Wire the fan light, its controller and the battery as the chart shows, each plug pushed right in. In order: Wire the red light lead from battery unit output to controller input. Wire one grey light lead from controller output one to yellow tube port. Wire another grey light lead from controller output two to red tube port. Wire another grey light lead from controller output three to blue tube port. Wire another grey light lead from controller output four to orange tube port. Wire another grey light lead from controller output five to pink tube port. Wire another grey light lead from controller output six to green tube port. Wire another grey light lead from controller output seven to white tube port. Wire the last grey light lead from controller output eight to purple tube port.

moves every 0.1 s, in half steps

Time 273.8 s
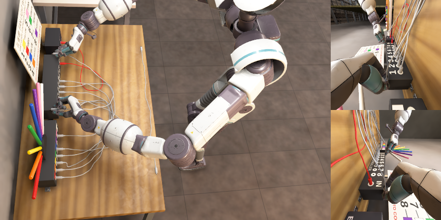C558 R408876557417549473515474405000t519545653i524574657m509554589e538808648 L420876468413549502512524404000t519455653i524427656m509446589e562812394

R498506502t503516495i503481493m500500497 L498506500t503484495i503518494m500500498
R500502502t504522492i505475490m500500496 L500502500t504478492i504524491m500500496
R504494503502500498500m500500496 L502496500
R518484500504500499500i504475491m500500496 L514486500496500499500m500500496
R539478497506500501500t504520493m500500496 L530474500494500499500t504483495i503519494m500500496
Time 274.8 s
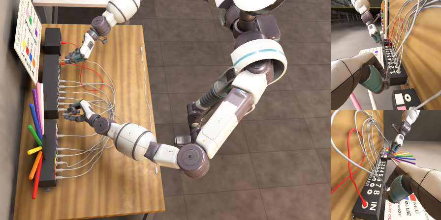C558 R425873543416550478516484403000t519544654i524572656m509555579e542805654 L437872458413550497512515402000t519455653i524428656m509445579e575806381

R520534422508498501500 L518536438494502497500t503486496m500499499
R512538443506498501500 L508536457t503489497i502512497
R507538465504500501500t502513496 L503536476496500499500
R502530484 L501528492
R501516496 L500516498t502489497
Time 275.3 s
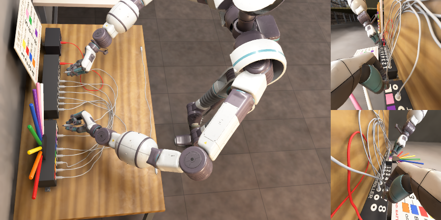C558 R427881531416550480516488402000t519545654i524572656m509556578e538812647 L438880449414550496512512401000t519455653i524428656m509444578e578807379

R500508502
hold
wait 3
L500502500
hold
hold
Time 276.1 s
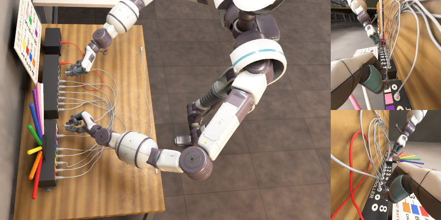C558 R428881532416550480516488402000t519545654i524572656m509556578e539813646 L438881449414550496512512401000t519455653i524428656m509444578e578807379

R498510500 L498510500500498500500
R494520499502502500500 L494522499
R492528497502504500500 L492530499500498500500
R490528497500504500500 L490530499500498500500
R490526499 L490528501500496500500
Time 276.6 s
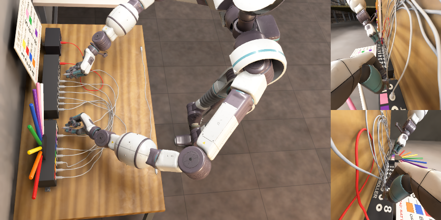C558 R426887531415550482514488402000t519545654i524572656m509556578e539817644 L437886449414551495513512402000t519455653i524428656m509444578e577812382

R488518498500502500500 L488520500
R488512498500502500500 L488510498
R488506498 L488504498
R488502498 L488504498
R488500498 L488502498
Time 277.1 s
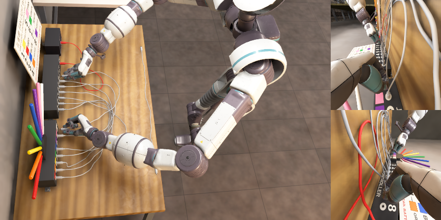C558 R423889531415550483513488402000t519545654i524572656m509556578e538819641 L433889449414550494515512402000t519455653i524428656m509444578e575814384

R490502499 L490500497
R492502499 L494500499
L496500499
Rt501514496i502487496
Rt502516495i503485495
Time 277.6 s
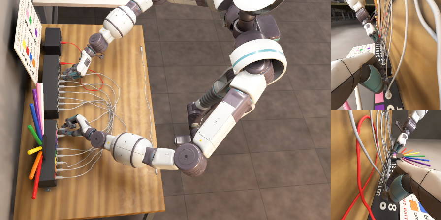C558 R421889531415550483513488402000t519545654i524572656m509556578e537818639 L432889448414550493515512402000t519455653i524428656m509444578e574814385

Rt501514496i502488496
Rt502516495i502486495
Rt502518494i502484495
R498500500t503521493i503481493
R496500499t503523492i503479492 L498502500
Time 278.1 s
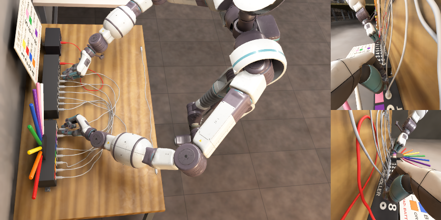C558 R421889531415550483513488402000t519545653i524572656m509556578e537818639 L432889448414550493515512402000t519455653i524428656m509444578e574814385

R494500499i504477492 L496502499
Ri504478492 L496500499
R494500499 L496500499
hold
hold
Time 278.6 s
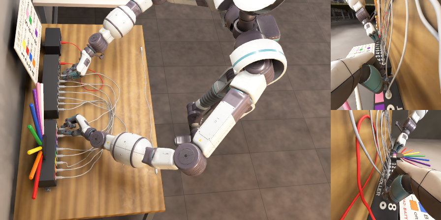C558 R421889531415550483513488402000t518545653i525571656m509556578e537818639 L431889448414550493515512402000t519455653i524428656m509444578e573814385

Lt502486496i502513496
Lt502484495i502515495
L496502499t503481494i503518493
R492502501 L494502497t503480493i503520492
R490502501 L492502497t503478492i504522492
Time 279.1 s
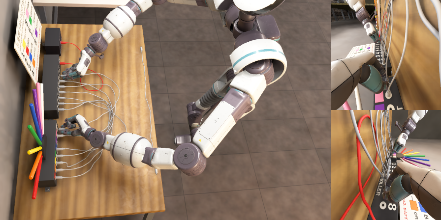C558 R421889531415550483513488402000t518545653i525571656m509556578e537818639 L431889448414550493515512402000t518455653i524429656m509444578e573814386

R490502497 L492504499
R491502495 L492504501
R493502493t505523492 L494502503t504479493
R493498495
R492498497 L496500499
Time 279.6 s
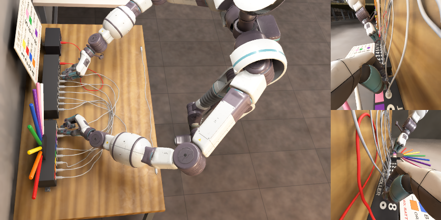C558 R420889530415550483513488402000t518545653i525571656m509556578e536818639 L431889448414550493515512402000t517454653i526429656m509444578e573814386

hold
hold
R494502499
hold
Lt506479493
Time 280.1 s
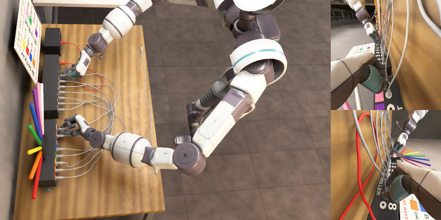C558 R420889531415550483513488402000t518546653i525571656m509556578e536818639 L431889448414550493515512402000t517454653i526429656m509444578e573813386

hold
hold
L492502499
L490504497
L490504499
L488504500
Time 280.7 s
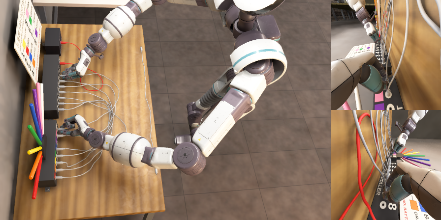C558 R420889531415550483513488402000t518546653i525571656m509556578e536818639 L430889448414550493515512402000t518454653i526429656m509444578e572813386

hold
L490500501
hold
L492500499t507479493i502521492
Rt506523492
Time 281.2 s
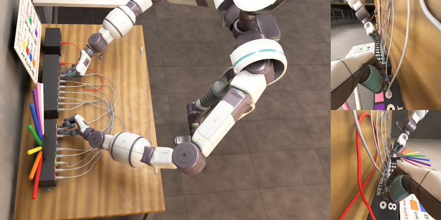C558 R420889531415550483513488402000t518546653i525571656m509556578e536818639 L430889448414550493515512402000t518454653i526429656m509444578e572813386

L492502497
hold
hold
R490502497t506526491i503476491 L492502499t507476491i502523490
R486502496t506527490i503475490 L490502499t507474490i502525489
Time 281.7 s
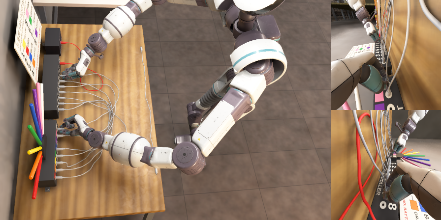C558 R420889531415550483513488402000t519546653i524571656m509556578e536818639 L430889448414550493515512402000t519454653i526429656m509444578e572813387

R484500498 L488502498
R482500498i505474490 L488502498
R480500497
R478502499 L488504496
Ri498473489 Lt505474490
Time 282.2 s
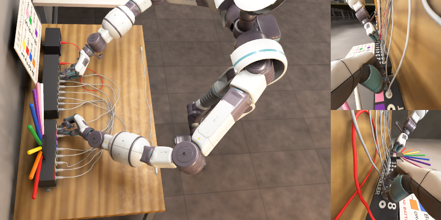C558 R419889530415550483513488402000t520547653i533570656m509556578e535818638 L429889448414550493515512402000t521454653i524429656m509444578e571813387

hold
Rt509525490
Ri505475490
hold
hold
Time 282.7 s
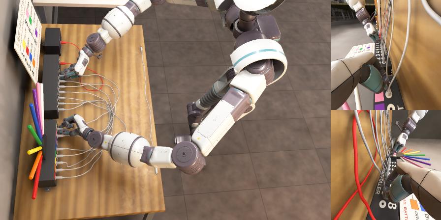C558 R418889530415550483513488402000t519547653i531571656m509556578e535818637 L429889448414550494515512402000t521454653i525429656m509444578e571813387

Ri498474488
hold
R496504497t509525490 L494504497t503474490
R498498500t512527490i504475490 L498502498
R500498500 L502502498
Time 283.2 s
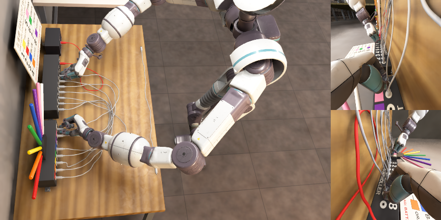C558 R419889530415550483513488402000t516546652i524571656m509556578e535818638 L429889448414550494515512402000t520454653i524428656m509444578e571813387

R504498501 L504502499
Lt504477491i504523491
Rt512525491i504478491 Lt503483495i502516495
Rt513527490i505475490 Lt503482494i502517494
Lt504480493i502520493
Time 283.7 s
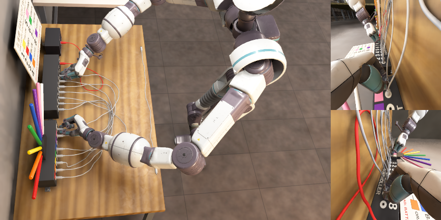C558 R419889530415550483513488402000t517547653i527571656m509556578e536818638 L429890448414550493515512402000t519454653i524428656m509444578e572813386

Ri502474489 Lt504482494i503519494m500500499
R503504496i495472487 L498498500t504487496i502513496
R499504496 L494498499t504486495i502515495
R495500495t513525490i499473488 L490498497t504483495i503517494m500500501
R494498497 L490500497t503487496i502513496
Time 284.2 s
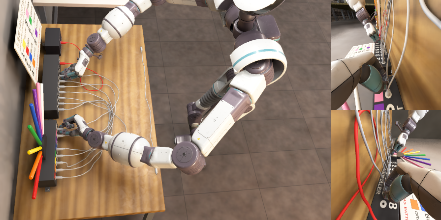C558 R419889530415550483513488402000t517547653i525571656m509556578e535818637 L429889448414551494515512402000t519455653i524428656m509444578e571813387

Rt514527490i503475490 L490500497t504484495i503515495
R494500499 L488500496t504482494i503518494
Lt503479493i503520493
L488500496t503477492i503523492
Lt504475490i504525490
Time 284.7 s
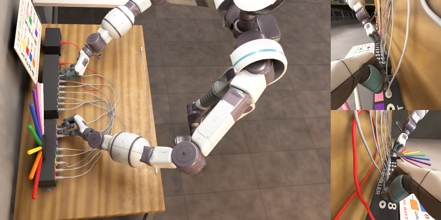C558 R418889530415550483513488402000t520545653i524571656m509556578e535818637 L429889448414551494514512402000t519454653i524428656m509444579e571813387

Lt504474490i505526489
hold
hold
hold
L490504501
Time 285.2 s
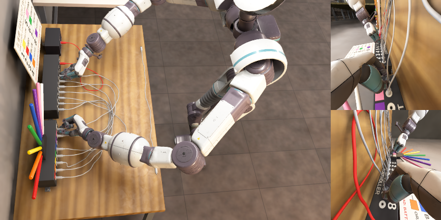C558 R418889530415550483513488402000t521545653i524571656m509556578e535818637 L429889447414550493515512402000t519452652i532429656m509444579e571813387

R494504499 L490504501
Rt509528489i504476491 Lt506477491i497526488
R494506501 L490502499
hold
R494506499 L486498498t510477491i503527489
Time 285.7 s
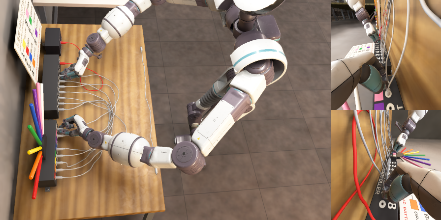C558 R418889530415550482513488402000t521546653i526571656m509556578e535818637 L429889448414551493515512402000t516452652i525428656m509444579e571813387

Rt508528489i503475489
R492506499
R494508499i499473488
Ri491473487
hold
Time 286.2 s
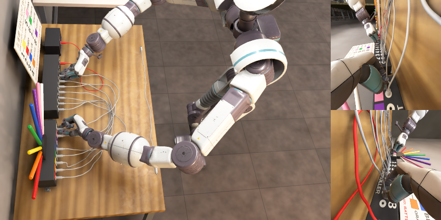C558 R418889531415550483513488402000t518547653i528571656m509556578e535818637 L429889448414551493515512402000t518453652i525428656m509444579e571813387

Rt513527490i501475490
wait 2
R492502499
R492502499
R490502499
hold
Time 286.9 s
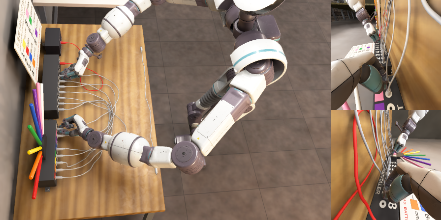C558 R418889530415550483513488402000t520546653i527571656m509556578e535817637 L429889448414551494514512402000t519453652i525428656m509444579e571813387

hold
Rt512528489
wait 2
R494502497t507514496i500487496 L490502499t504487497i501514496
R496502497t499500500i500499500 L494502499t500501500i500501500
R498502498t500499500i500501500 L498502502i500499500
L498502500
R500502500t501500500i500501500 L498502500t501500500i500499500
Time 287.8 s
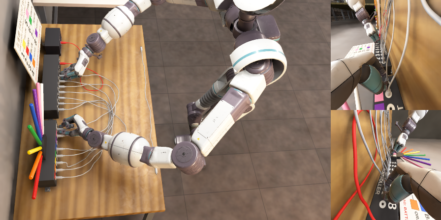C558 R418889530415550483513488402000t519543654i527573656m509556578e535818637 L429889448414551493515512402000t518455653i525426656m509444579e571813387

R502502500t501500500i500501500 Lt501501500
R506502501t501496499i500505499m500500501 Lt501504500i500496499
R508500501t502495499i499506499m500499506 Lt501505500i500496499
Rt502495499i498506499m500498509
R502498498t501499500i496505499m500498509 Lt502504500i500499500
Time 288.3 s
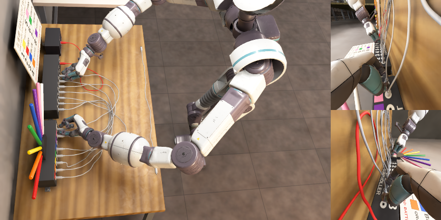C558 R420889531415550483513488402006t521539653i526576655m509554584e536818639 L429890448414551493515512402005t518458652i525422655m509444579e571813387

Ri496503499m500500507
Ri496502500m500501505
Rm500500503
Rm499500502
Rt500501500i498503500 Lt501504501
R498500498t500504500i500499501
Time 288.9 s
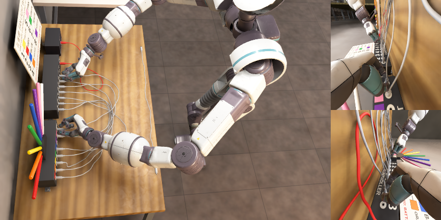C558 R420889531415550483513488402006t521539653i523578654m508554592e536818639 L429889448414550493515512402005t519458652i525422655m509444579e571813387

Ri500498501
Rt500504500
Rt500501500i500495500
Rt501499500i501494500
Ri501494500 Lt501504501
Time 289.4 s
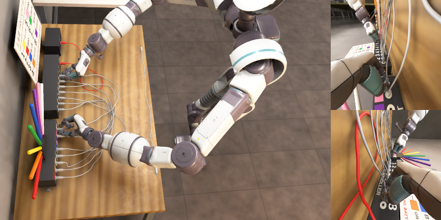C558 R420889530415550483513488402001t521542653i524573656m508554592e536818639 L429889448414550493515512402005t519458652i525422655m509444579e571813387

Rt501504499i501496499 Lt501504502
Rt501515496i502488495m501500497 Lt500504502
Rt502523492i503480491m501500496
Rt503524491i504477490 Lt500504501
Rm500500496
Rm500500496
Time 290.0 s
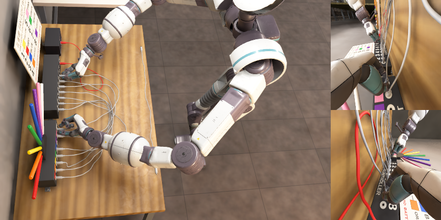C558 R420889530415550483513488402000t521545652i524571655m509554588e536818638 L429889448414550493515512402006t519459653i525422655m509444579e571813387

Rm500500496
R498500500m500500496
hold
Rm500500496
hold
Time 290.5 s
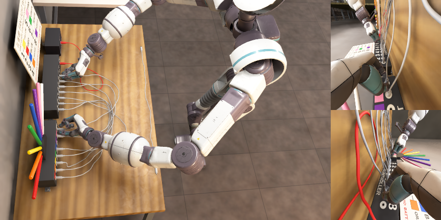C558 R420889530415550483513488402000t521545652i524571655m509554582e536818638 L429889448414550493515512402006t519459653i525422655m509444579e571813387

hold
R496500499m500501498 Lt501503500
R492500499
R488500498 Lt500503500
R484500498
R482500498
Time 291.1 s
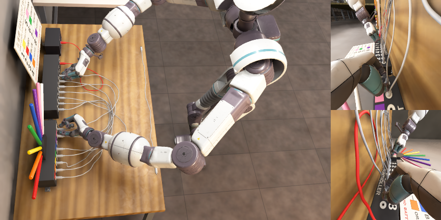C558 R419889530415550482513488402000t522545652i525571654m509555579e535818638 L429889448414550493515512402006t519459652i525422655m509444579e571813387

R480500497
hold
hold
hold
R480500499t502527490i504474489m500501500 Lt500502500
R478500499t502528489
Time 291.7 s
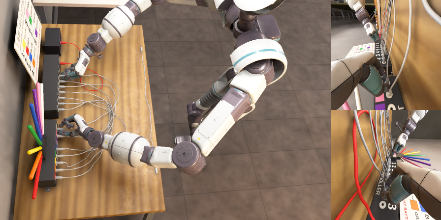C558 R419889530415550482513488402000t524545652i528571655m509556579e535817638 L429889448414550493515512402006t519460652i525422655m509444579e571813387

Ri503473488 Lt500501500
R480504497
R478504497
Lt501501501
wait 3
Lt501500500
hold
L496508499
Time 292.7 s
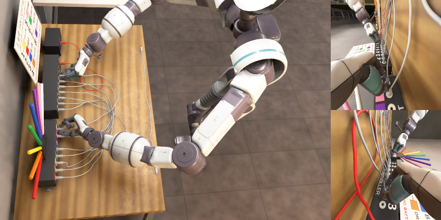C558 R419889530416551482513488402000t523544652i526570654m509556579e535817637 L429889448414550493515512402006t518459652i525422655m509444579e571813387

L494510499
L492510497t501500500
hold
hold
R486502500t502525491i503476490 L498498500500494500500t501503501i500499500m500500501
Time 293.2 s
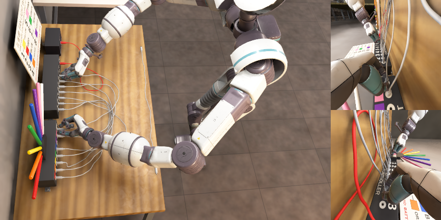C558 R419889530416551482513488402000t523544652i526570654m509556579e535817637 L429889448414550493515512402004t519457652i525422655m509444579e571813387

R494502501t501512496i501489496 L504486503500488500500t502504501i499500500m500501507
R496502499t501500500i501500500 L518468504500480500500t502505502i499501500m500502509
R496500499t501499500i501500500 L536454505500472500500t501501501m500502509
R490490499500506500500i501501500 L563448500500468500500t501500500e584558477
R486480496500512500500t501500500 L584450489500466502500m500501504e596562476
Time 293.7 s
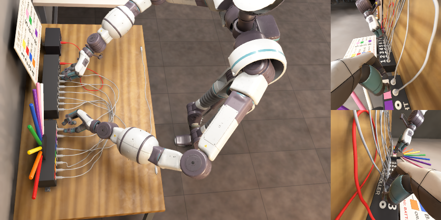C558 R418889530415551484512488401002t522542653i525573655m509556579e535818638 L437881448418551476535511407006t521461654i524423655m509446589e584822383

R502462498500520502500t500499500i500501500 L595456480500464502500m500500503
R532452504500528500500i499502500m500500501 L600466475500464502500
R560446518500534500500t499498500i499503500m500499505 L603472471500464502500m499499502
R581448529500534502500t499498500i499503500m500500507 L605478471500462502500
R591460542500536502500i499502500m500500507 L605486467498462502500
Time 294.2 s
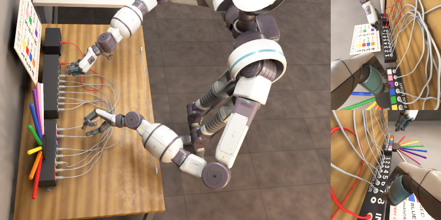C558 R429877534414551506487488402004t522541653i525575655m509555583e544823646 L464872440430551451563512423006t521461653i524423655m508446593e608833378

R592466548500536502500m499500507 L603490467498464502500e568518493
R592476550500536502500i499501500m499499506 L601494467498464502500e561512494
R594482553500536502500m500499505 L599498465498462502500e555512497
R594488555502536500500m500500502 L601502465500462502500e553512499
R594494555502536500500m500500502 L601504465498462500500e550512501
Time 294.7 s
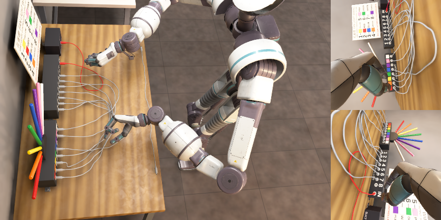C558 R454870550420551532456488411005t522540653i524577655m509555592e561830657 L493870430449550430584513447006t521461653i524423655m508446593e625836376

R591494556502536502500 L599506465498462500500e546510502
R591498558502536502500 L600510463498462500500e544510504
R591502558502538500500 L600516463498462500500e544510504
R591506558500538500500 L598518462498462500500e542510505
R591508558502538500500 L598520460498462500500e542510505
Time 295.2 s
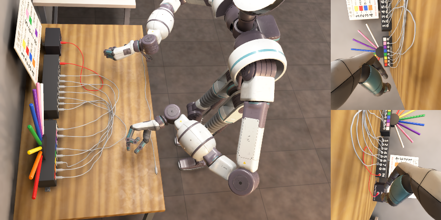C558 R479869567435551556430487430005t522540653i524577655m508555593e573834662 L521872419474550417597513477006t521461653i524423655m508446593e638836375

R591512560502536500500 L598524462498462500500e542510505
R589514560502536500500 L592524464498464500500
R587514560502538500500 L581522468498466500500
R587522560502538500500 L566524474498472498500
R585522558502536500500e536520503 L547518482498480498500
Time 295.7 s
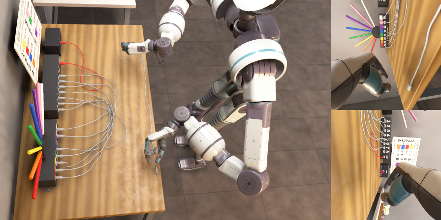C558 R501872582454551572413487453005t522540653i524577655m508555593e585839665 L543878410498550413599513505006t521461653i524423655m508446593e649837376

R581524557502536500500e532516502 L526512489498488500500
R574526552502534498500e534520498 L513508496498492500500
R557522540502528498500e541526493
R543518528502520498500e544532490
R526512516502512500500e536528489
